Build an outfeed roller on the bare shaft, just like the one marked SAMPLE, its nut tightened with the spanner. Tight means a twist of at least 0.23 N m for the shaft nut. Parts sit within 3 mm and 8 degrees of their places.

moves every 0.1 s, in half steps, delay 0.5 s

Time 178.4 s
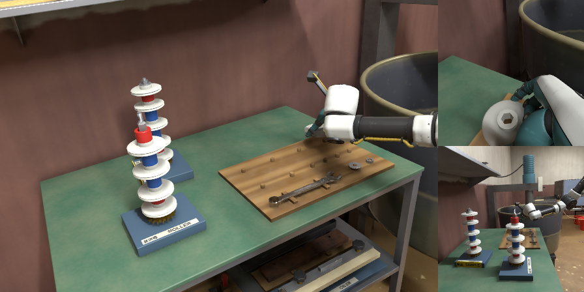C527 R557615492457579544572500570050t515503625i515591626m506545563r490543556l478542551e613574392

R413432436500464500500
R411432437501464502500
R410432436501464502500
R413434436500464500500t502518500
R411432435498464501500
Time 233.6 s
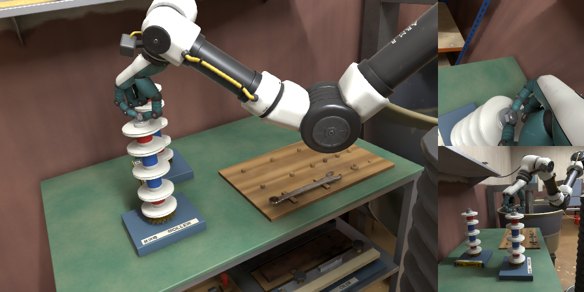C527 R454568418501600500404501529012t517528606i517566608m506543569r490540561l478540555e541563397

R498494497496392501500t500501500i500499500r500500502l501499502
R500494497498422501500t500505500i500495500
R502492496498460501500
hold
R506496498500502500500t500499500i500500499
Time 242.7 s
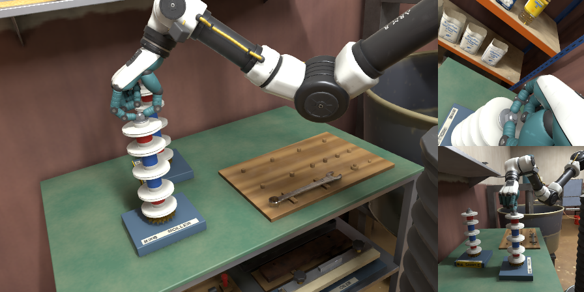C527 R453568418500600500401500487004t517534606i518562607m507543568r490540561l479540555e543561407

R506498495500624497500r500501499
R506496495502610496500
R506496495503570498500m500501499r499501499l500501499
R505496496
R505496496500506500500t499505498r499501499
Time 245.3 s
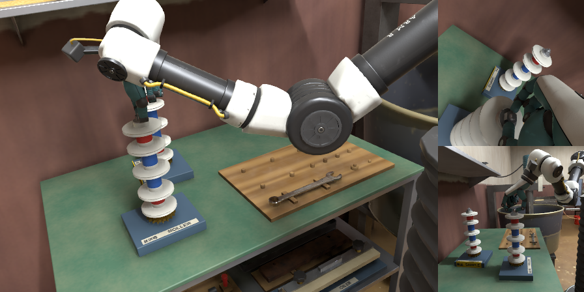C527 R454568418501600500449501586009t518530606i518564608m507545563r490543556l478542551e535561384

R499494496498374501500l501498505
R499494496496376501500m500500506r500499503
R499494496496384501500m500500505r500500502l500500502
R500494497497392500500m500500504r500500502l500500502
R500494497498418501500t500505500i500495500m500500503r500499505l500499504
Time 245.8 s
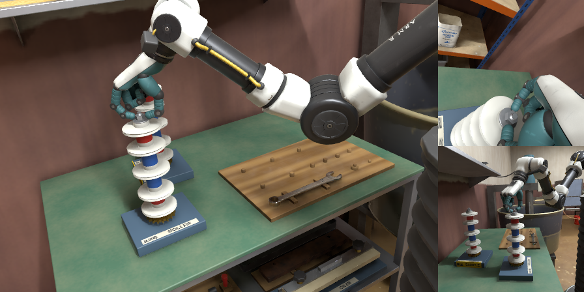C527 R453568418501600501400501500012t518528606i518566608m507544565r490542557l478541551e542561406

R502494496498458501500
Ri500495500
Rt500499500i500500499
R503496498500524500500t500501499i500497498m500500499r500500499l501501499
R502496499500560500500t500504498i501495497m500500497r500500497l501500497
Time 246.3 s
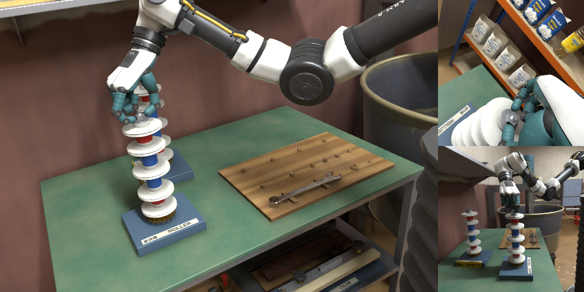C527 R453568418501600501443501418012t518528606i518566608m507544573r490541563l478539556e532544412

R504498499500592500500t500506497i501494497
R506496501500610500500t501507497i501494498m500500497r500500497l501500497
R506496498500618500500t501506498m500500497r500500497l501501497
R506496498500624500500i501494498m500500497r500500497
R506498498500624500500m500500497r500500497l500500498
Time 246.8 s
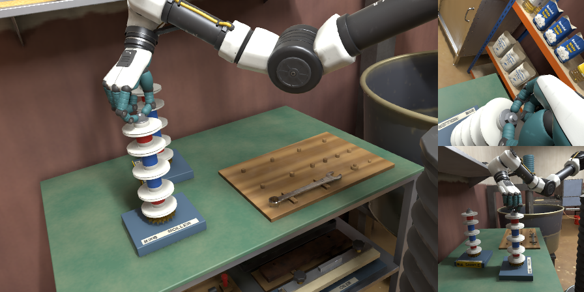C527 R453568418500600500445500417008t517531606i518562607m507544574r490540566l479539559e534547413

R506498498502624499500i501493497m500500497r500500497l500500498
R506498498502626499500m500500497l500500498
R508498497503628498500
R506498495503626498500m500500497r500501498l500501499
R506498495503624498500
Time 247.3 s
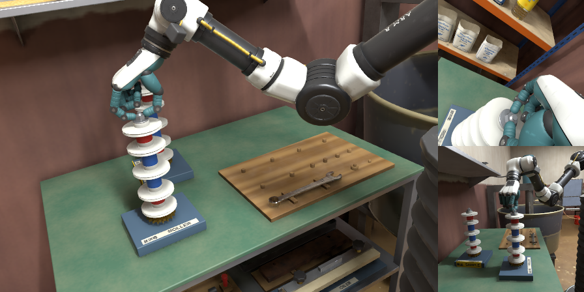C527 R453568418500600499400500495005t517533606i518561608m507544569r490540561l480540554e542562403

R505498494502614499500t500503499i501496498
R506498495502574499500t500501500i500499500m500500501r500500501l500499500
R505498496500520497500t500499500i500501500m500500502r500499501
R503498498500454497500t500496500i499504500
R502496499499406498500t500495502i500504500
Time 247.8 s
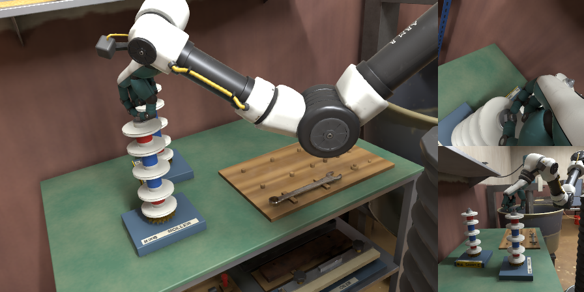C527 R454568418500600499444501583005t518533606i518561608m507544564r490540558l479540552e533560382

R501496502500380500500t500497500i500503500
R501494502500374503500
R498496501500372503500t500499499m500500503r500500502l501500502
R498496497498372501500t499499500m500500506r500500503l500501504
R498494497500372500500m500500506r500499504l500500504
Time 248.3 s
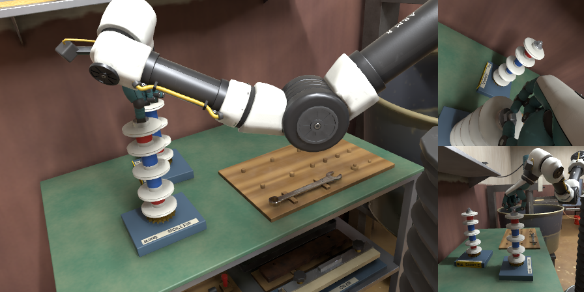C527 R454568418501600500465501594008t518531606i518564608m507544565r491540558l478539552e533559381

R499494496498372501500m500500505r499501505l500499503
R498494497498374501500l501499503
R499494498496376501500m499500502r500501503
R499494496496384501500r500500502
R499494496496394501500t500501500i500499500m500500501l500500502
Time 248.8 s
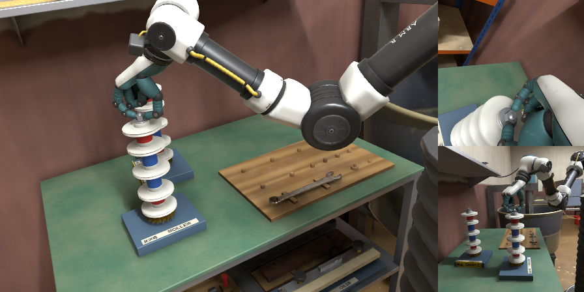C527 R454568418501600500402501518012t518528606i518566608m507544569r491540560l479540555e542563402

R499494496498422501500t500505500i500495500m500500501
R502494496498460501500
R506496498500490500500
R506494498500502500500t500500499i500500499l500500499
R503496498500526500500t501502498i501497498m500500497r500500498l500500498
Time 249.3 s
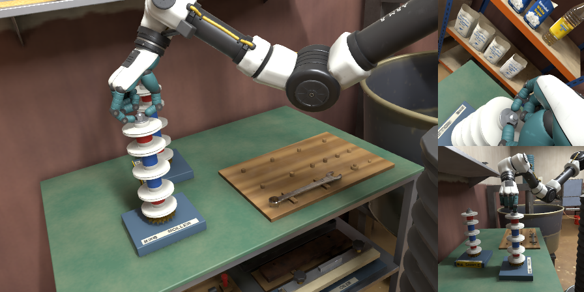C527 R453568418501600500432501427012t517528606i518566608m506544573r490540566l479539558e534547412

R502496499500562500500t501505497i501494496r500500497l501500497
R504498499500594500500t500505498i501495497m500500497
R507496499500612500500t500507498i501495498m500500497r500500497l501501497
R506496498502620499500i501495499m500500497r500500497
R506496498502624499500t501505499m500500497l500500498
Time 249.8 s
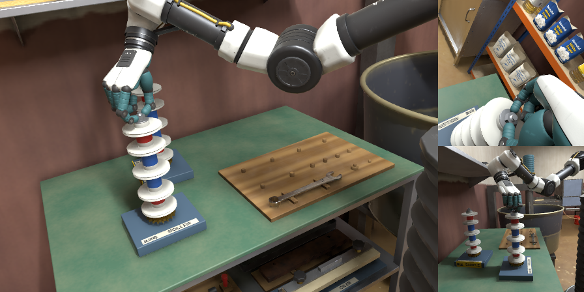C527 R453568418500600500452500413007t518531606i518563608m506543574r490540566l479539559e532544412

R506498498503626500500i501493498m500500497r500500497l500500498
R506498498503626500500t501505498m500500497l500500498
R506500498502626499500m500500497r500501497l500501498
R505500496502626499500m500500497l500501498
R506500495502626499500t500504498m500501498r500501498
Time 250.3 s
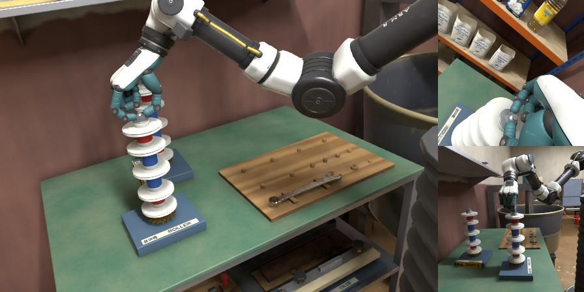C527 R453568418501600500403501475004t517534605i518562607m506544569r490540561l479540555e542560407

R506498495502626499500i500494497m500501498r500501499l500501499
R506498495502612496500r500501499l500501499
R506498495502572496500t500503499i500495498m500501499
Ri501495498r499501499
Rr499501499
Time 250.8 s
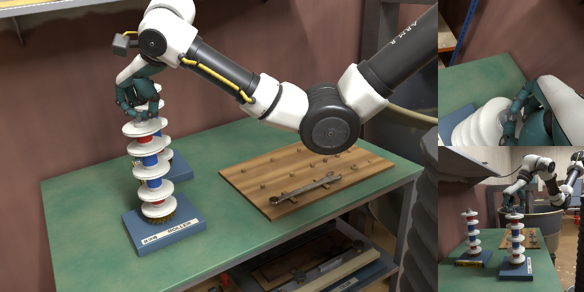C527 R453568418500600499423500564004t518534606i519561608m506544565r490540558l479540552e538563388

hold
R503496498500500500500r500501499
hold
hold
hold
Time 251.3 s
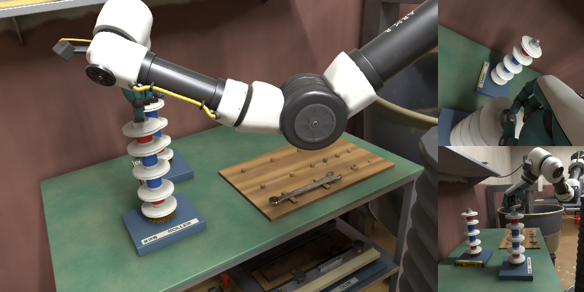C527 R454568418500600500485500599005t518533606i518561608m506545563r490542556l478541551e529554379

hold
R502498496500498500500t500502499i500498499
R504498495500488500500t500501500i500499500
R502498496500450500500t500498500i500502500
R502498499500408500500t500495501i500504500
R503498500500382500500t500494502
R501496502500374500500t500497500
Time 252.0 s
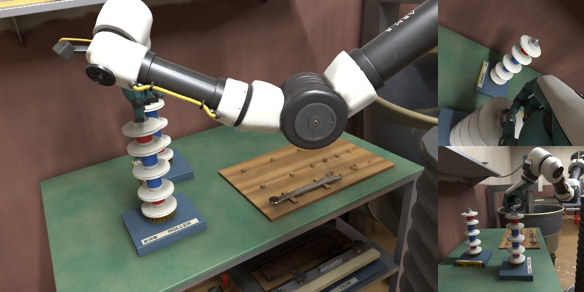C527 R454568418500600500485500599005t518533606i518561608m506545562r490543556l478542551e529554379

R500494500498374501500i500501499
R497494500498376501500t500500499
R499496498498374501500i500501500m500499505r500499502l500499501
R499496498498374501500t499499500m500499506r500498506l501498505
R499494498497374502500m500500506r500499504l500499504
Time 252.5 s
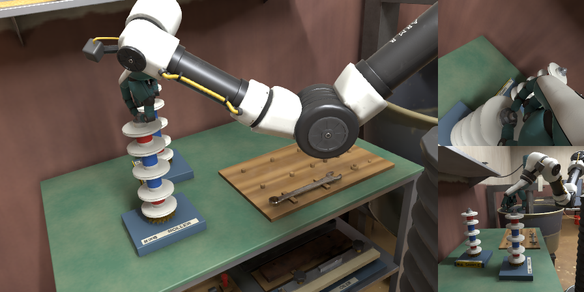C527 R454568418501600500432501573012t518528607i518566608m506545562r490543556l478542551e535561383

R498494497496376501500m500500506r500499503l500499503
R499494496496386501500m500499505r500500502l500500502
R499494496497394500500
R500494497498420501500t500505500i500495500m500500503r500500505l501499504
R502494496498456501500
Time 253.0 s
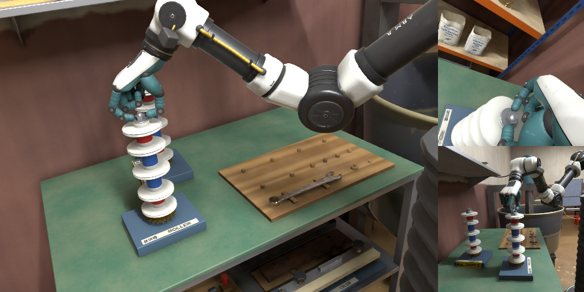C527 R453568418501600501405502468013t518528606i518566607m506544568r490541560l478540555e541558409

Ri500495500m500500501
R506494498500502500500t500499499i500500499
R503496498500524500500t500501498i500498498m500500498r500500499l500501499
R504496499500560500500t500504498i501495497m500500497r500500497l501500497
R504498499501590502500t501505498m500500497
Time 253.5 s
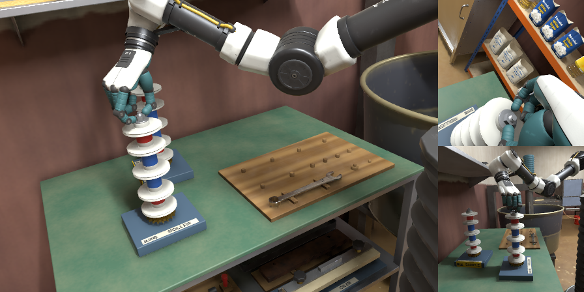C527 R452568418501600500452500412009t518530606i518563608m506544574r490541565l479539559e531543412

R506496501501610502500t501506498i501495498m500500497r500500497l501501497
R504496499500620500500i501494499m500500497r500500497l501501497
R504498499500624500500t501505499i501494498m500500497
R506498498502624499500m500500497r500500497l500500498
R506498498502626499500t500505498i501493497m500500497l500500498
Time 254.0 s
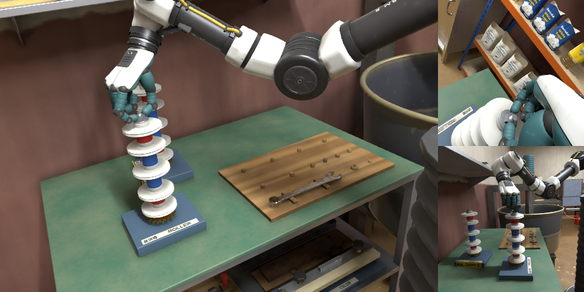C527 R453568418501600500427500431005t517532605i518561606m506544572r490541563l479539557e537551413

R506498498502626499500t500505498m500500497r500501497l500500498
R508500497502626499500m500500497l500501498
R508500497503626498500
R506500495502624496500m500501498r499501498
R506498495503616498500t500504498i501494497l500501499
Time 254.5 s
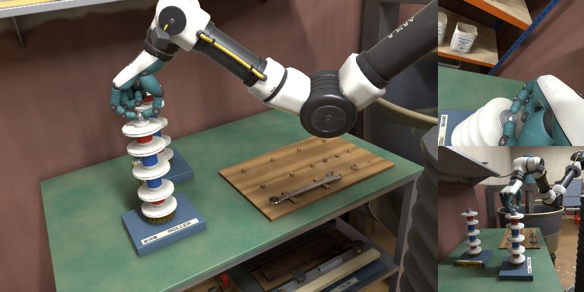C527 R453568418500600499403500525005t518533605i518561607m506544567r490541559l479540553e541564398

R506498495502574499500
R506498495502532499500t499504499r500501499
hold
hold
R503496498500500500500
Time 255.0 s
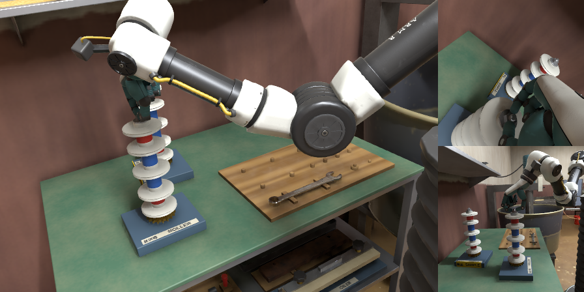C527 R454568418500600499471501596005t518533605i518561607m506545563r490542556l478541551e531557380

hold
hold
hold
R503496498500500500500
hold
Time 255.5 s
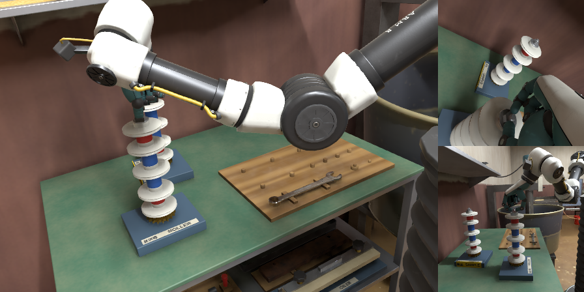C527 R454568418499600500485500599005t518533606i518561607m506545563r490543556l478542551e529555379

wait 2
R503498498500498500500i501495498
R504498495500490497500t500502499i500498499
R503500498500452497500t500499500i500501500
R503500498499408498500t500497500i500503500
R503498500498382501500t500495500i500504500
R501496502500374503500
R498494501501374502500
R499494498501374502500
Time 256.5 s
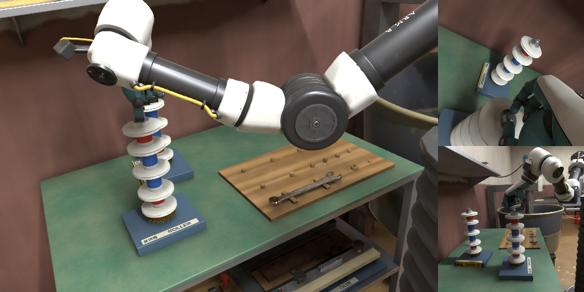C527 R454568418500600500483500599005t518533606i518561607m506545563r490543556l478542551e529555379

R498494497498374501500m500499505r500500503l500499504
R498496497497374500500t499499501i499501500m500498507r500499504l500499503
R499496498497374500500m500498508r500498507l501498506
R499494498496376501500m500500506r500499504l500500503
R500494497497384502500r500501503l500500503
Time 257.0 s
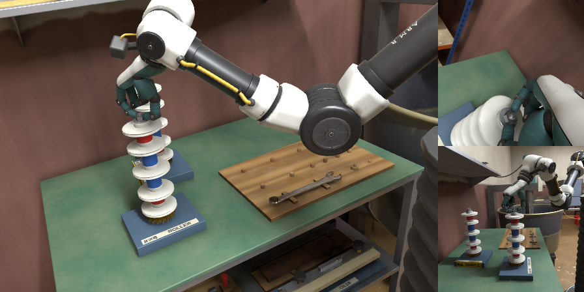C527 R454568418501600500408501540012t518528606i518566607m506545563r490543556l478542551e541564396

R499494496497392502500r500500502l500500502
R499494496498418501500t500505500i500495500m500500502r500499504l501499503
R502494496497456500500
R503494498500488500500m500500501r500499502
Rt500499499i500500499
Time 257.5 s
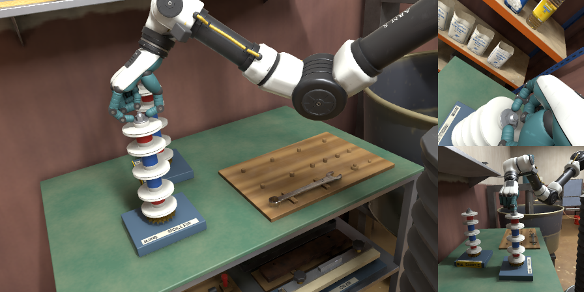C527 R453568418501600501413502450012t517528606i517566607m506543572r490541562l478540556e540555412

R503496498500524500500t500501498i500498498m500501498r500500498l500500499
R504498499500560500500t501504497i501496497m500500497r500500497l500500497
R506498501502592499500t501504499i501496499m500500497l501500497
R507496499502610499500t501504499m500500497r500500497
R506496498500620500500i500496499m500500497r500500497l501501498
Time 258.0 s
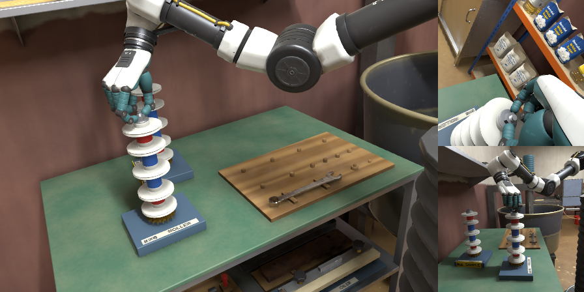C527 R453568418500600500453500412007t517531607i518563608m506543574r490540566l479539559e531543412

R506498498501624502500t500503499i500495498m500500497l501500498
R504498499501626502500m500500497r500500497l500500498
R506498498502626499500t500505499i501492497m500500497l500500498
R506498498502626499500m500500497r500501497l500500498
R506500498502626499500m500500497r500501497l500501498
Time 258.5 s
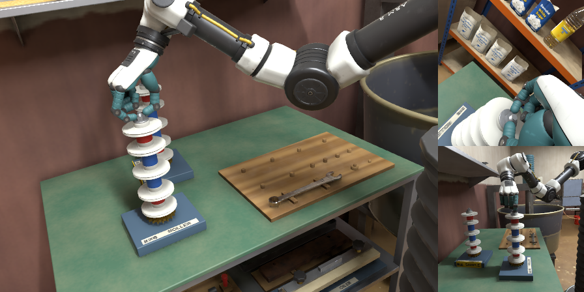C527 R453568418501600500416501446005t518533605i518562607m506543571r490540563l479539557e539554412

R508500497503626498500l500501498
R506500495502626496500m500501498r500501498
R506500495502616496500l500501499
R506500495502576499500r499501499
R506500495502534499500
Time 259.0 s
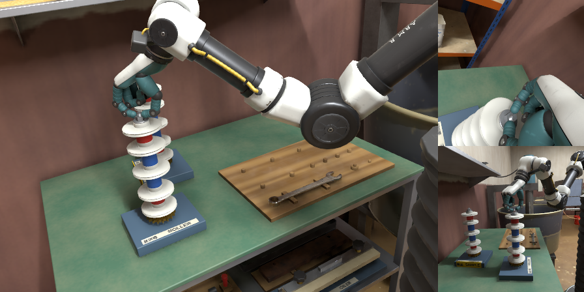C527 R453568418500600499415500553004t518534606i518562608m506544566r490540559l479540553e538563389

hold
Rt501504498m500501499r500501499
R503496498500500500500
hold
hold
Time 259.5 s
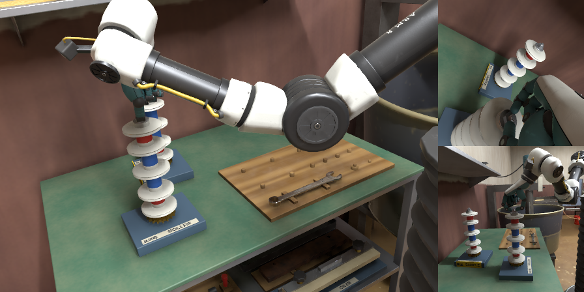C527 R453568418499600500482500598005t517533606i518562608m506544563r490542556l478541551e529555379

hold
hold
R503496498500500500500
hold
hold
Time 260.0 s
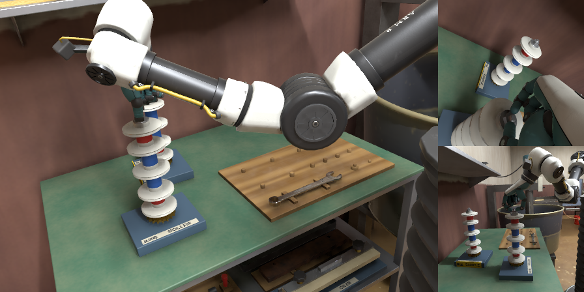C527 R453568418499600500485500599006t517533606i518561608m506545562r490543556l478541551e529554379

hold
R505498496500498497500t500503499i501495497
R506498495t500501500i500499500
R508488497500498500500t500498500i500502500
R508476497500496503500t500495502i500504500
R510472500499492511500t499494501i499506499m500500501r500500501l500500501
R511476501496486518500t500495500i499505500m500499505r500500503l500500503
R514482505494484522500m500499506r500499503l500499503
R515480506492482526500m500500506r500498507l501498506
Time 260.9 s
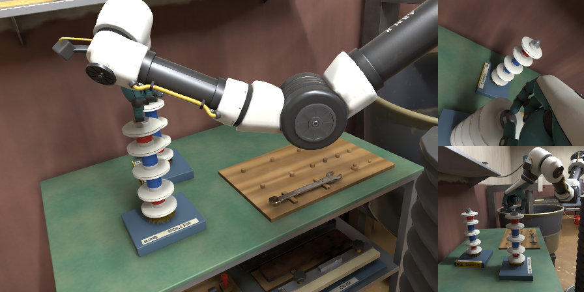C527 R454567418500600500483500599006t517533606i518562608m506545562r490543556l478541551e529555379

R515480506492482526500m500500506r500499504l500499503
R514480505492480526500m500499505r500500504l500500503
R514480505491482525500m500499504r500500502l500500502
R514480505490482526500r500500502
R515480506488482524500r500500502
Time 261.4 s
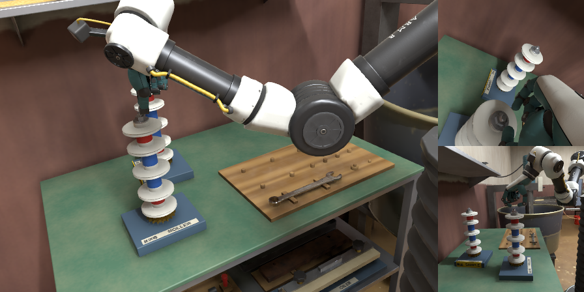C527 R456562419486599496473500596015t517526606i517568608m506544568r490541560l478540555e534560382

R512480506488482524500m500500501r500500502l501500501
R511484504492486519500
R508488501493490513500r500499501
hold
hold
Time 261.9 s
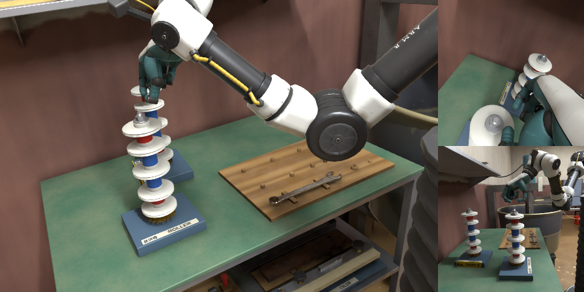C527 R458558420467593485459500591015t517526606i517568608m506544574r490541565l478540559e543567391

hold
R502496499
hold
hold
hold
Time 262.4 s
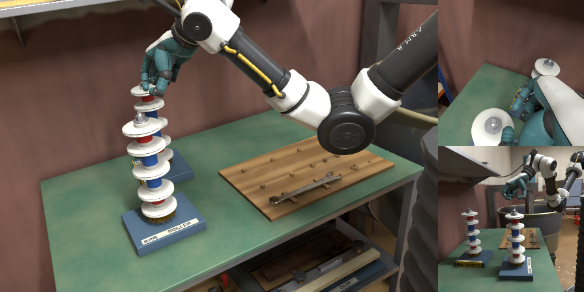C527 R459556420460588477452501588015t517526606i517568608m506544574r490540566l479540559e548569399

Rt500498504i500503506m500500504
Rt501488514i500515515m499505523
Rt500475518i504529517m498528544
Rt500469513i506532509m497552544
Rt500474504i505519502m500552527
Rt498486499i504508498m503535507
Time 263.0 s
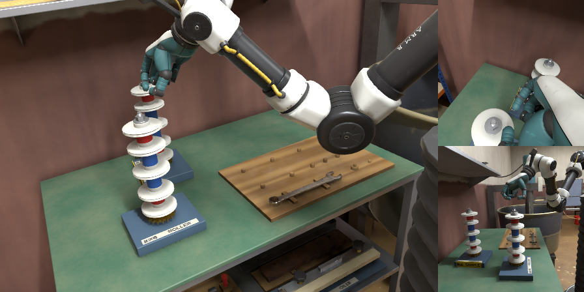C527 R459556421460589477452501588016t517526607i517569609m506543575r490540566l479540559e548569399

Rt498493498i502503499m503518500
Rt498497499
hold
hold
hold
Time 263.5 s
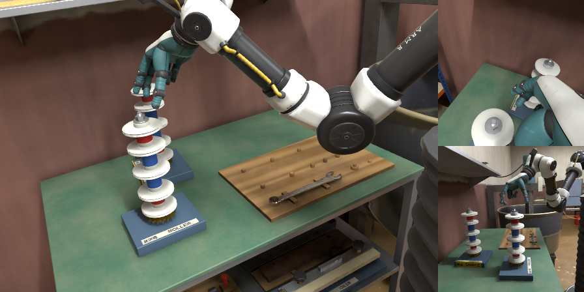C527 R459556421460589477452501588095t517491624i522604625m505598625r490540566l479540559e548569399

R518508501502500499500t500504501i501500500m500497500
R538522503505500496500t500518502i500490500m500487501
R563542509507500492500
R580552512507502489500t500514500i500492499m500488500
R593564516509502485500t500510500i500492499m500489500
R598566515509502485500t500513500i500489500m500488500
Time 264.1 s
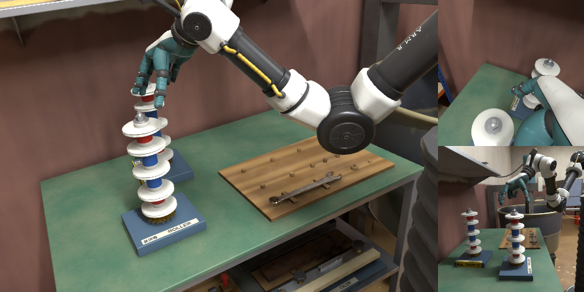C527 R459557421460589477452501588096t515489623i524602626m507605625r490540566l479540559e549569399

R598568515509500485500t500515500i500488500m500488500
R597568514509502485500i500488500m500488500
R597568514508502484500t500508500i500488500m500488500
R597568514508502484500t500500499i500499500m500498500
R598568515511500484500t500506499i500497500m500497499r500500498l500500499
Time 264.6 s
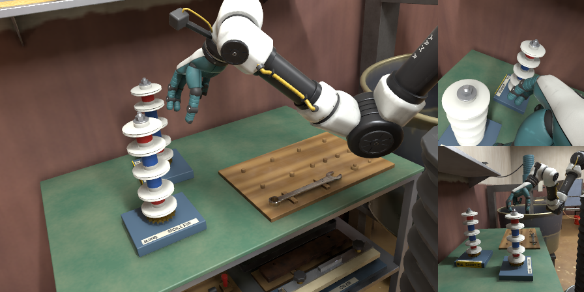C527 R478570424468593484453499588060t515511625i523586625m507586626r490540566l479540559e568577407

R598570515511500484500t500500499i500498500m500498500r500501500l500499500
R598570515509502485500t500505499i500494499m500494499r500500499l500500499
R596570516509502485500t500500501i500496500m500497500r500500501l500500501
R595570515509502485500t500502500
R592568515508502484500t499499501
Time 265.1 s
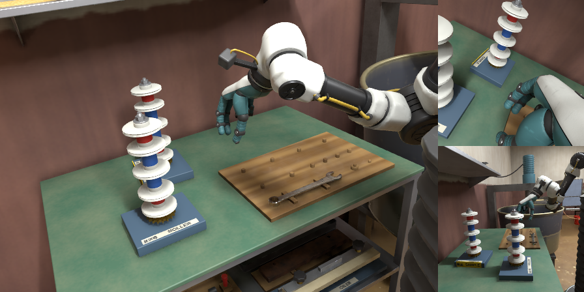C527 R502588429479597491454498589037t515523624i524575626m507574625r490540566l479540559e596576418

R591568513508502484500
R581560513507502487500
R565548508507502489500t500499500
R543532507
R521516501502500496500
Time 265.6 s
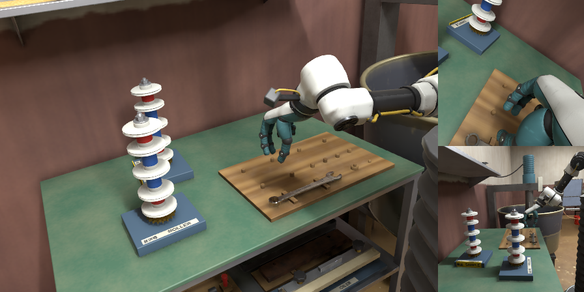C527 R524603433489599498455497589029t515526624i523569625m507569625r490540566l478539559e617568425

hold
hold
hold
hold
hold
